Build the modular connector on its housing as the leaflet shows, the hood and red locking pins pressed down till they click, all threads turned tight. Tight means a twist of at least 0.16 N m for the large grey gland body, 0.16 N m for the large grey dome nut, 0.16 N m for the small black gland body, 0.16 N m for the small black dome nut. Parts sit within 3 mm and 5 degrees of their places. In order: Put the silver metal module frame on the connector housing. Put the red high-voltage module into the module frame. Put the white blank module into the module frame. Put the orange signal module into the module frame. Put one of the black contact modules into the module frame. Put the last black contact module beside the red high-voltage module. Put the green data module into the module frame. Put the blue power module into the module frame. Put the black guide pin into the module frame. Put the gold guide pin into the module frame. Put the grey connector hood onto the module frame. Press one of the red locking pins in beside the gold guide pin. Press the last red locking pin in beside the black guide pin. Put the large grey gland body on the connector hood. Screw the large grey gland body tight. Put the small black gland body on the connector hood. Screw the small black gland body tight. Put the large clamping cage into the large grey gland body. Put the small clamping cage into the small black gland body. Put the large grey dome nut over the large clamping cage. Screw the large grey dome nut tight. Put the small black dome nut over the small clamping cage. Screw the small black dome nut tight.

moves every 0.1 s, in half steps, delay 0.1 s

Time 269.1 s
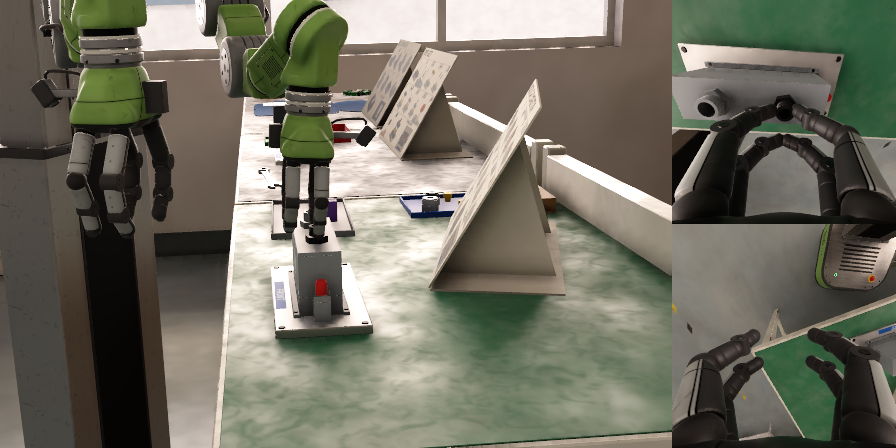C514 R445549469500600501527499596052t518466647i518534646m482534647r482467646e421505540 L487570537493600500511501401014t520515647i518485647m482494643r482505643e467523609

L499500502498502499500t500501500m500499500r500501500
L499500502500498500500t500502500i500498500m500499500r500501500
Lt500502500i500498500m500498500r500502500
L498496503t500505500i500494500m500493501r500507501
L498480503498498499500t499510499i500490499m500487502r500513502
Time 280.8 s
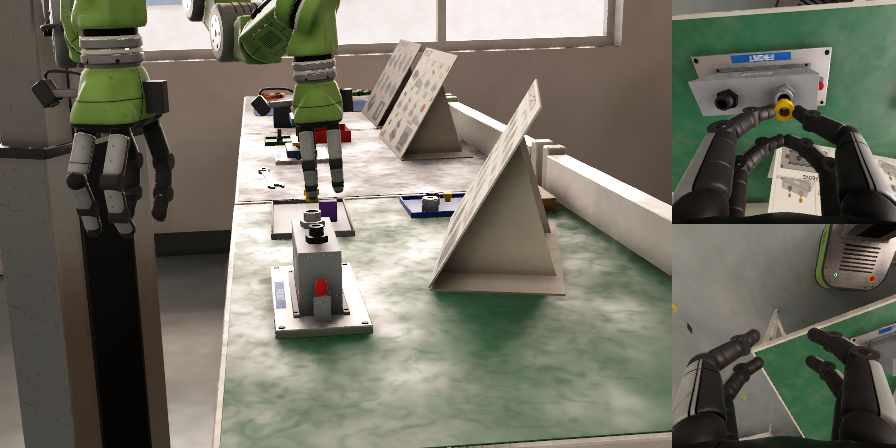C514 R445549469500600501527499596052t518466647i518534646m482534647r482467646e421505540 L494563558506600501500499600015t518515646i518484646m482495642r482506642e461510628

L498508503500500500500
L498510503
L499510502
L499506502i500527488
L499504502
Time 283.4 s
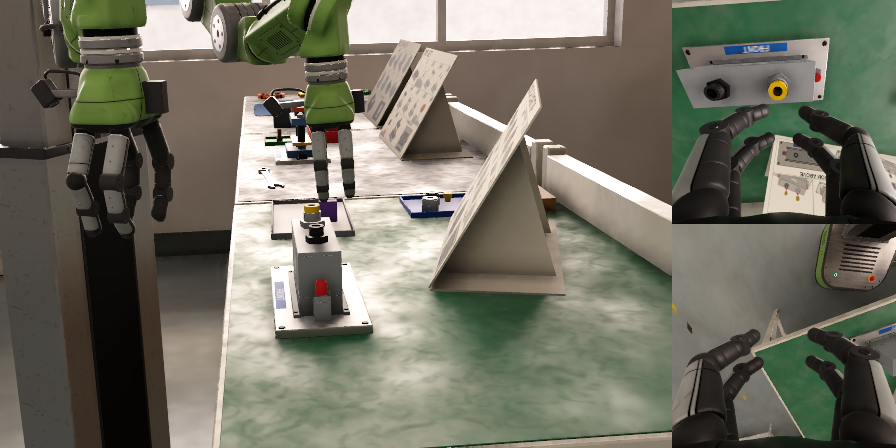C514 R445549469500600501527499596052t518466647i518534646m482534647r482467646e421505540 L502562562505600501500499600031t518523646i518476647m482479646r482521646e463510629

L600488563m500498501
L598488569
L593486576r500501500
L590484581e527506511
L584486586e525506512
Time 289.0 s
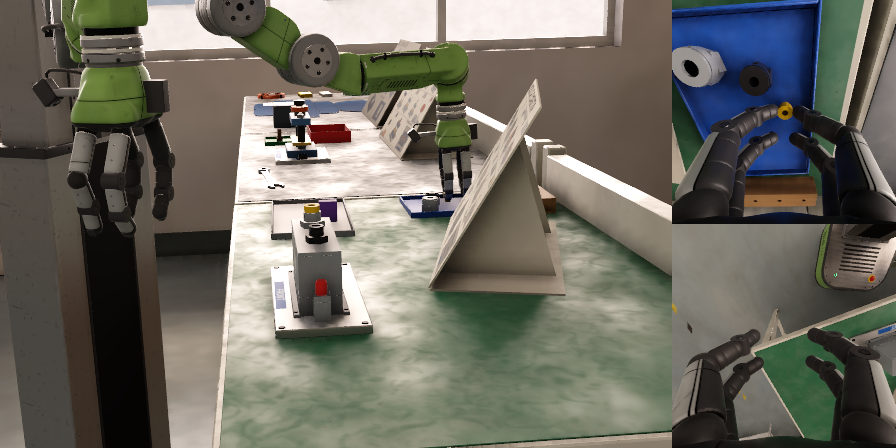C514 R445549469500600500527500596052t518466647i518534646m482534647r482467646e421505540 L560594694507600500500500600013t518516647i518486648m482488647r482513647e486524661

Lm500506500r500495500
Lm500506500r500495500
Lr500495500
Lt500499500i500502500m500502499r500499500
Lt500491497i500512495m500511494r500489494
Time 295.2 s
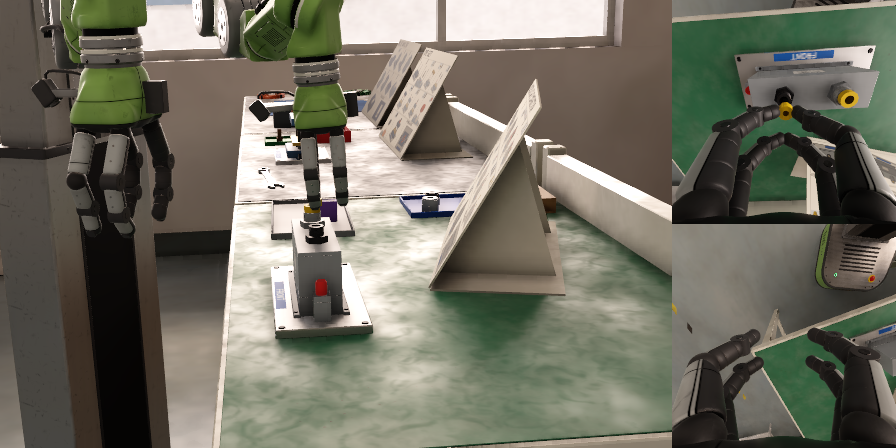C514 R445549469500600501527499596052t518466647i518534646m482534647r482467646e421505540 L495561537506600501500499600010t518515646i518488646m482496646r482506646e466507609

L500508500
L499510502
L498510503
L499510504
L499510504
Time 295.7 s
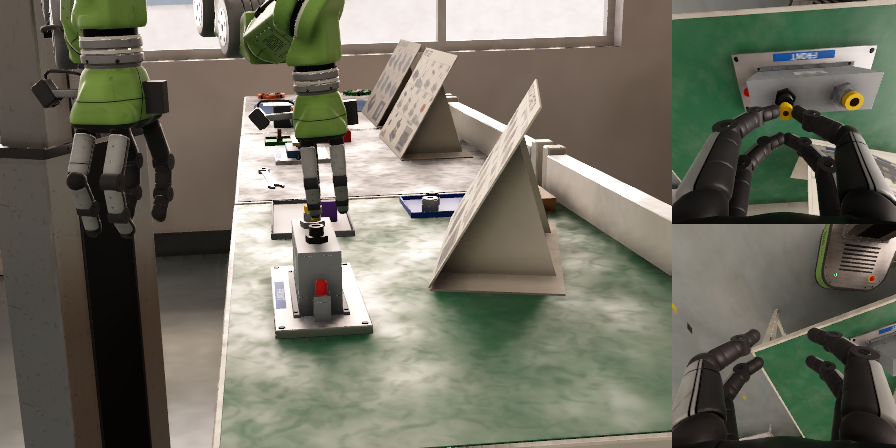C514 R445549469500600501527499596052t518466647i518534646m482534647r482467646e421505540 L495564537507600502500498600010t518515646i518488646m482496646r482506646e467507608

L501506503
L499504502
L499504502
L498504503
L498502503
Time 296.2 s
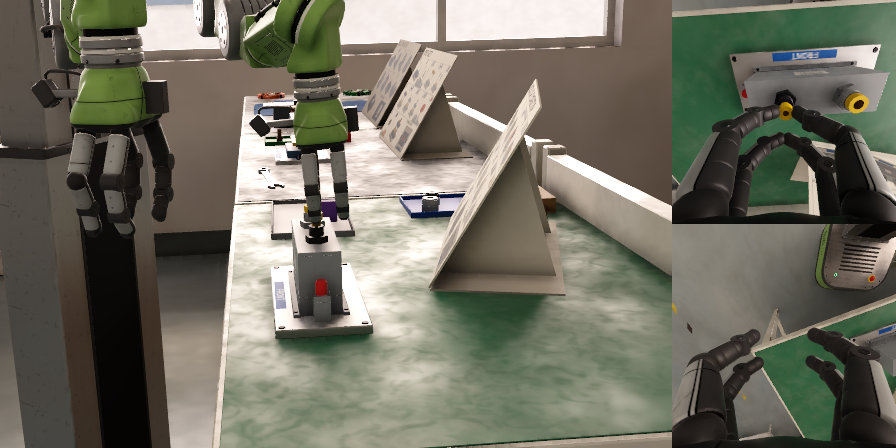C514 R445549469500600501527499596052t518466647i518534646m482534647r482467646e421505540 L496566537507600502500498600010t518515646i518488646m482496646r482506646e466508608

L498504503
L501506503
L501510503
hold
L499502502
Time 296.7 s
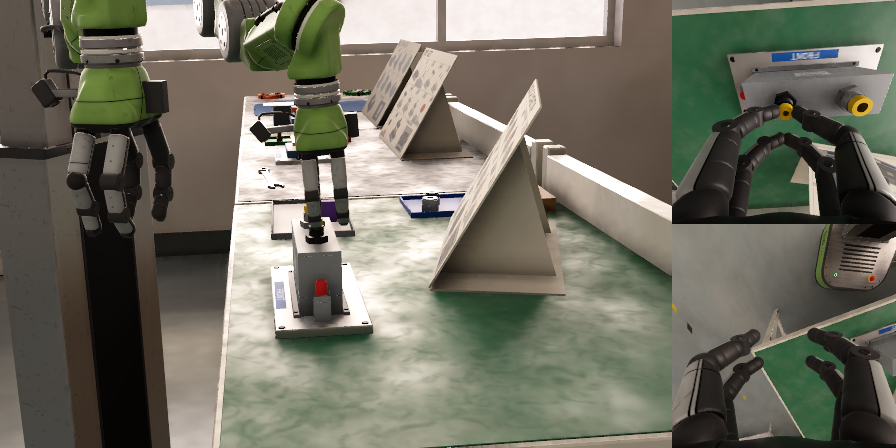C514 R445549469500600501527499596052t518466647i518534646m482534647r482467646e421505540 L495568537507600502500498600010t518515646i518489646m482496646r482506646e467509608

L498498503
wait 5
L501500503500502500500t500491496i500514494m500514493r500487493
L501500503500504500500t500501500i500501500m500501500r500499500
Li500499500m500499500r500501500
L499500502500498500500t500501500i500499500m500499500r500501500
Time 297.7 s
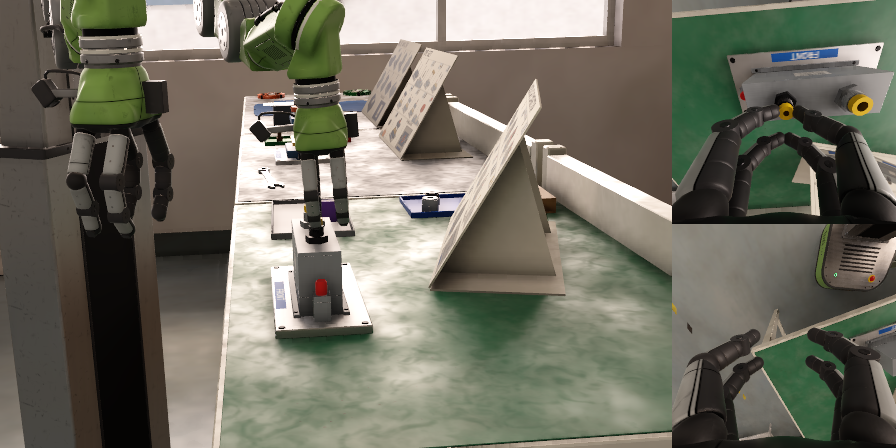C514 R445549469500600501527499596052t518466647i518534646m482534647r482467646e421505540 L495568537507600502502498600014t518517646i518487646m482494646r482508646e467509608

Lt500501499i500498499m500498499r500501499
L498494503500498500500t500502500i500498500r500502500
L499480504t500509500i500491500m500487500r500513500
L501466506t500514501i500486501m500480501r500519501
L514468522500504500500m500481501r500517501
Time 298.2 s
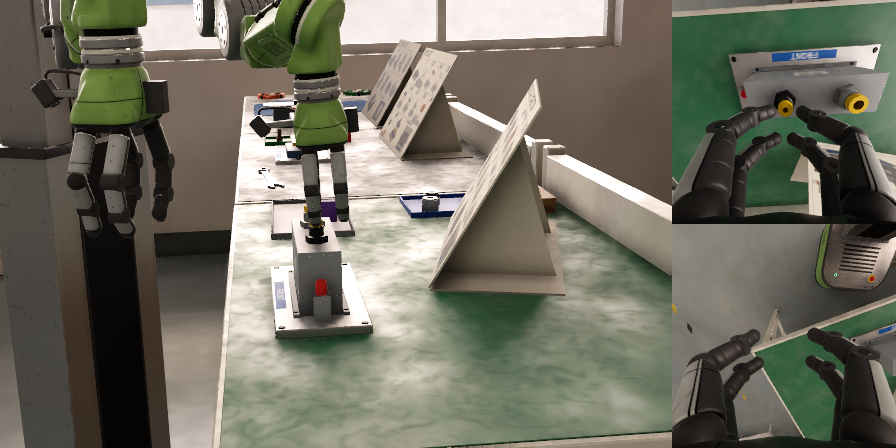C514 R445549469500600501527499596052t518466647i518534646m482534647r482467646e421505540 L496564537507600502500497600031t518526646i518478646m482483646r482519646e467507608

L534476543500508500500t500504500r500510500
L554482566499512502500t500499500
L569484583499514502500
L574486590500514500500r500501500
L576488591503512499500
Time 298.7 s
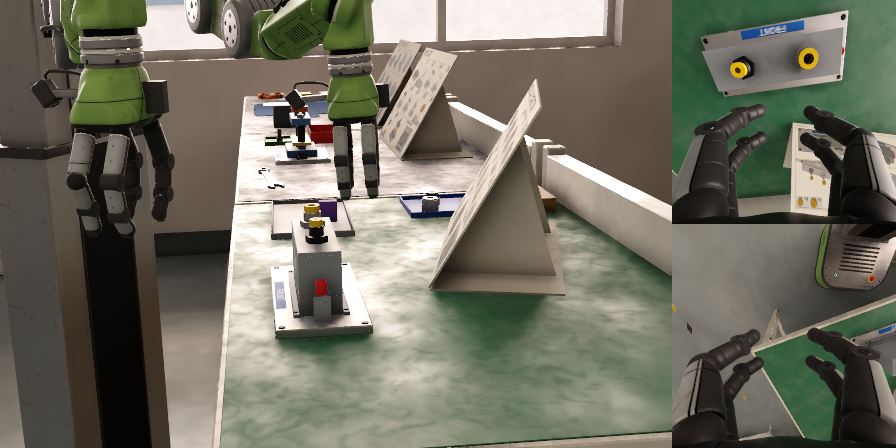C514 R445549469500600501527499596052t518466647i518534646m482534647r482467646e421505540 L510559555506600500511499599041t518529647i518472647m482471647r482528646e468508620

L576486591503512499500
L574486590500512500500
L574486590500512500500e514510529
L575486592501510498500e516508523
L573486596501510498500e517504521
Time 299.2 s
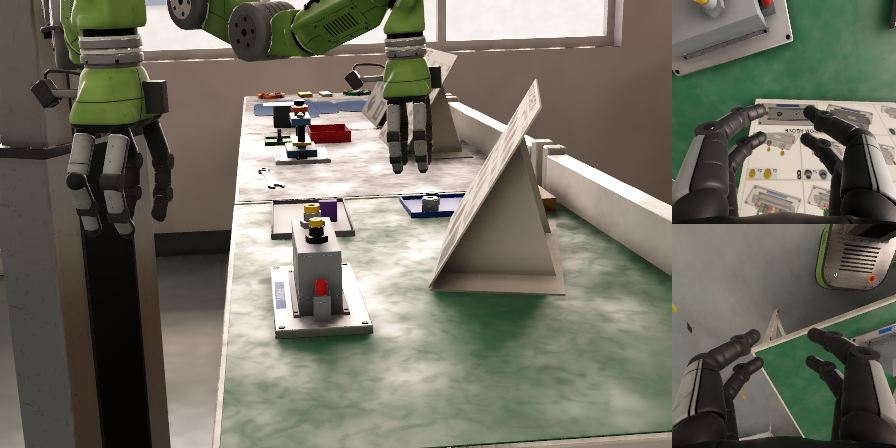C514 R445549469500600501527499596052t518466647i518534646m482534647r482467646e421506540 L531556579505600500522499598041t518529647i518472647m482471647r482529646e471510630

L570486596501510498500e520502521
Re500500500 L567488597501508498500e521504519
L565490600501508498500e524502519
Re500498500 L557492604503508499500e523504520
L550498607503508499500
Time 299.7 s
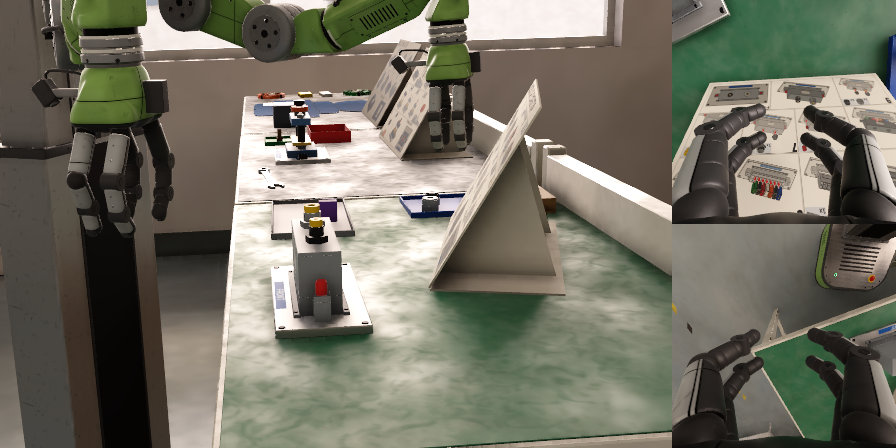C514 R445549469500600501527499596052t518466647i518534646m482534647r482467646e421506540 L548553606505600499530499595041t518529647i518472647m482471647r482529646e477511636

L545504608501508498500
L537512612501510498500
L524522613501512498500
L512532614501512498500
L500544609501514498500
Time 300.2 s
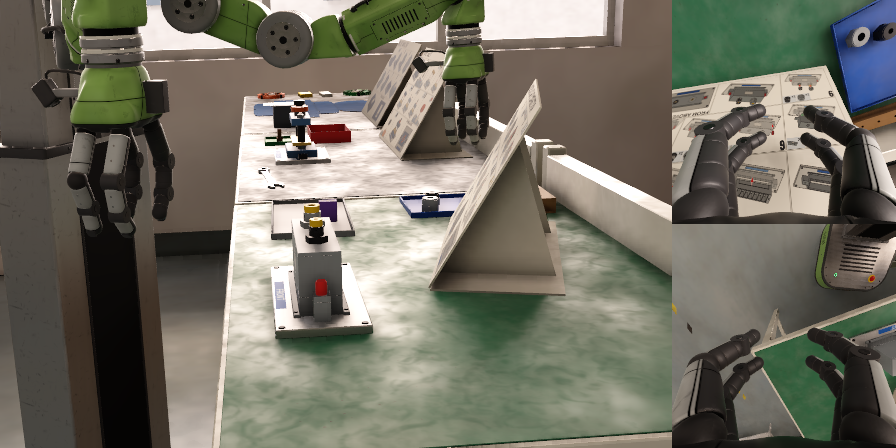C514 R445549469500600501527499596052t518466647i518534646m482534647r482467646e421505540 L556557636505600498540500592041t518529647i518472647m482471647r482529646e479515644

L491554603500516500500
L481564599500520500500
L476572592501524498500
L474578584501528498500
L474580577501532498500
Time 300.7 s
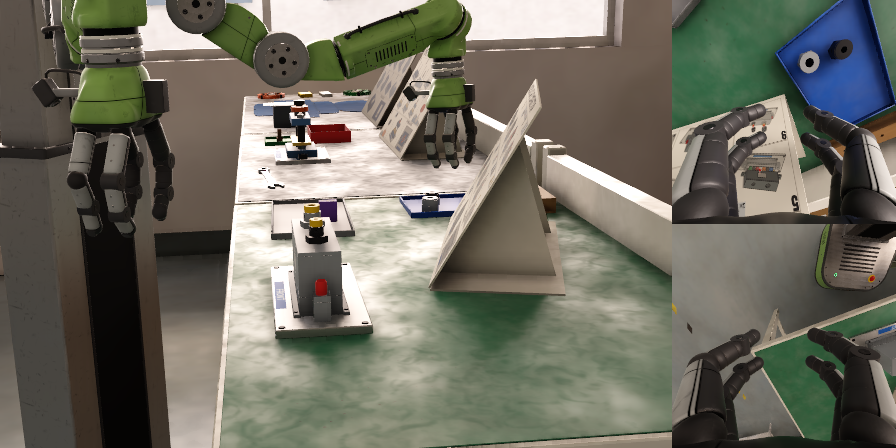C514 R445549469500600501527499596052t518466647i518534646m482534647r482467646e421505540 L551575662505600496558501582041t518529647i518472647m482471647r482529646e474525650

L481564557501528498500
L485544536501520498500
L492524519501512498500
L494512508501506498500
L495506504
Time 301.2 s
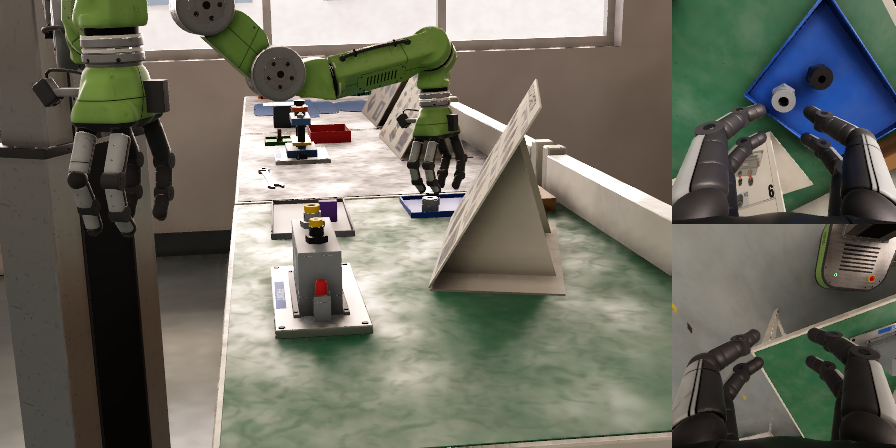C514 R445549469500600501527500596052t518466647i518534646m482534647r482467646e421505540 L548586671505600495571501571041t518529647i518472647m482471647r482529646e472529651

hold
hold
L500498500
hold
hold
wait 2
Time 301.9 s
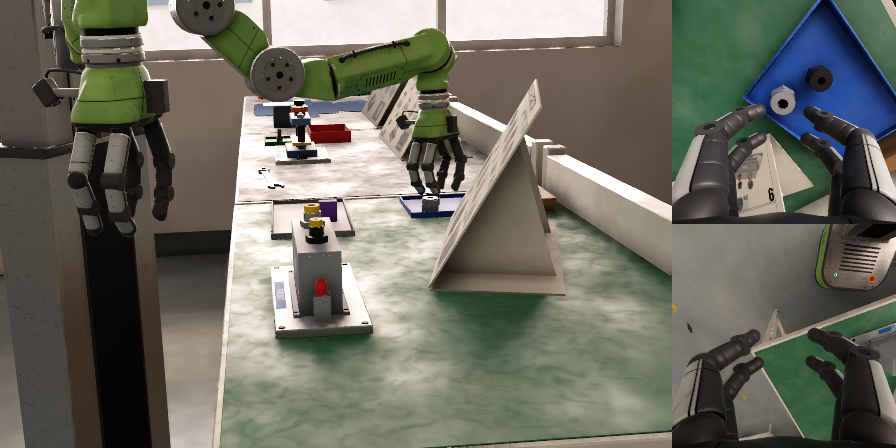C514 R445549469500600501527500596052t518466647i518534646m482534647r482467646e421505540 L548586671505600495571500571041t518529647i518472647m482471647r482529646e472529651

hold
L498500499
L497500498
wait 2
L499498502
L499500502
L497514501
L496528499
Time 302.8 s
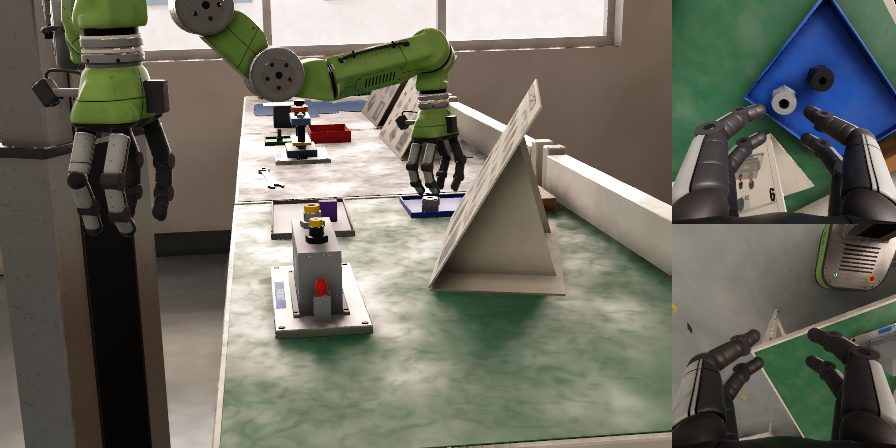C514 R445549469500600501527500596052t518466647i518534646m482534647r482467646e421505540 L548587671505600495571500571041t518529647i518472647m482471647r482529646e471529651

L496532499
L497526501
L499514502
hold
hold
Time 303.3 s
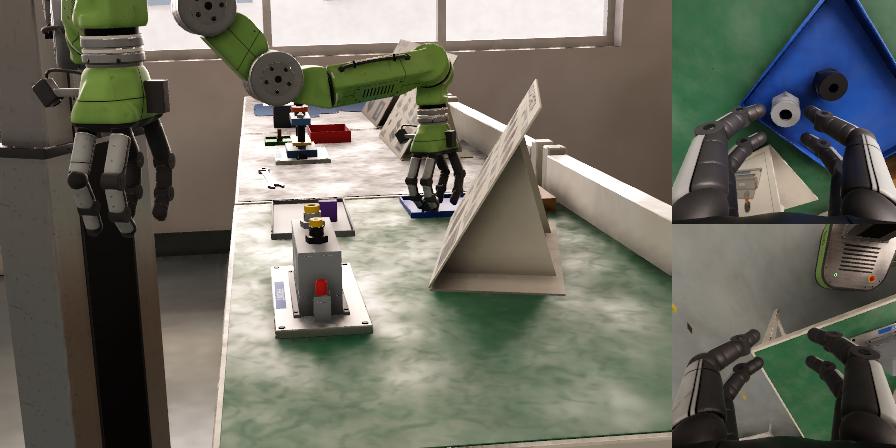C514 R445549469500600501527500596052t518466647i518534646m482534647r482467646e421505540 L548593671505600495571500571041t518529647i518472647m482471647r482529646e471531651

hold
Lt500494500i500506500m500506500r500495500
Lt500489500i500512500m500512500r500489500
Lt500488500i500512500m500512500r500488500
Lt500498499i500504499m500504499r500497499
Lt500493497i500513495m500509496r500492497
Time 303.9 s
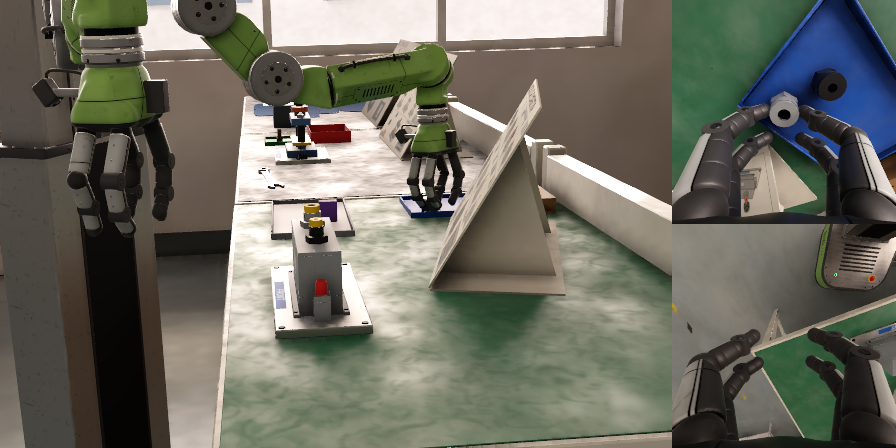C514 R445549469500600501527500596052t518466647i518534646m482534647r482467646e421505539 L548593671505600495571500571029t518522648i518477648m482482647r482519646e471531651

Lt500486494i500522490m500516492r500484493
L497500501t500483493i500524489m500518491r500482492
Lt500480493i500526490m500514494r500485494
L498486499500498500500r500491496
L501462498500492500500m500508497
